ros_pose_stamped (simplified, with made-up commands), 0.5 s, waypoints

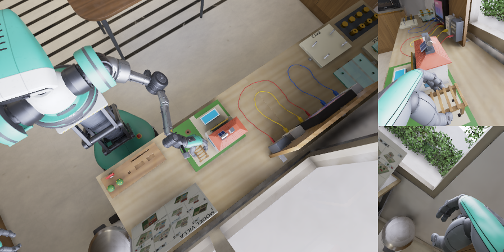R 436 -401 360, 19 -1 -98, 98 0 19, 32, tips 15 23 124, 23 70 125, 7 71 125, -10 40 66, -22 39 59. L 545 400 118, 48 -2 -88, 0 -100 2, 46, tips 15 -15 124, 24 -76 125, 7 -76 125, -10 -42 56, -22 -41 51. Base. Camera 639 253 1261, -21 15 -97, 58 82 1
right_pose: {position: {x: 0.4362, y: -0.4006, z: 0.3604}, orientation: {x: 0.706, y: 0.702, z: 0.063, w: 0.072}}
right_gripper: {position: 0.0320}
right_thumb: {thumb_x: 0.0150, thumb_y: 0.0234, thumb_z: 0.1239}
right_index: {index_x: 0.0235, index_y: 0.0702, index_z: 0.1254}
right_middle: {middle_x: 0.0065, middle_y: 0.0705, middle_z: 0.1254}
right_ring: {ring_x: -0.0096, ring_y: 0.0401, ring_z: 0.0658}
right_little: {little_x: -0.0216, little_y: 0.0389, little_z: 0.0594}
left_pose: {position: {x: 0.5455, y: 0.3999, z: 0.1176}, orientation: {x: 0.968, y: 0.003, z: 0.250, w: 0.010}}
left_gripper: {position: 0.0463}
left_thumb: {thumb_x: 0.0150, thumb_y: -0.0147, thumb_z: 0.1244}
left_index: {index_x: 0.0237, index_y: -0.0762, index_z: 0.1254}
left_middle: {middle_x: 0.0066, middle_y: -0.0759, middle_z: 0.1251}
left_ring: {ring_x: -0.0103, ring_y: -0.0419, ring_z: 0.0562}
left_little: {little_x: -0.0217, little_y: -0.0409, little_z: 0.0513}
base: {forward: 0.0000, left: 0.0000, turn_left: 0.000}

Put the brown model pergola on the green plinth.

right_pose: {position: {x: 0.4361, y: -0.4009, z: 0.3597}, orientation: {x: 0.706, y: 0.702, z: 0.063, w: 0.072}}
right_gripper: {position: 0.0318}
right_thumb: {thumb_x: 0.0150, thumb_y: 0.0235, thumb_z: 0.1239}
right_index: {index_x: 0.0234, index_y: 0.0701, index_z: 0.1255}
right_ring: {ring_x: -0.0096, ring_y: 0.0400, ring_z: 0.0658}
right_little: {little_x: -0.0215, little_y: 0.0389, little_z: 0.0595}
left_pose: {position: {x: 0.5450, y: 0.4042, z: 0.1030}, orientation: {x: 0.969, y: 0.005, z: 0.249, w: 0.009}}
left_gripper: {position: 0.0318}
left_thumb: {thumb_x: 0.0162, thumb_y: -0.0327, thumb_z: 0.1220}
left_index: {index_x: 0.0234, index_y: -0.0671, index_z: 0.1241}
left_middle: {middle_x: 0.0056, middle_y: -0.0673, middle_z: 0.1229}
left_ring: {ring_x: -0.0105, ring_y: -0.0421, ring_z: 0.0560}
left_little: {little_x: -0.0213, little_y: -0.0409, little_z: 0.0512}
base: {forward: 0.0001, left: -0.0001, turn_left: 0.000}
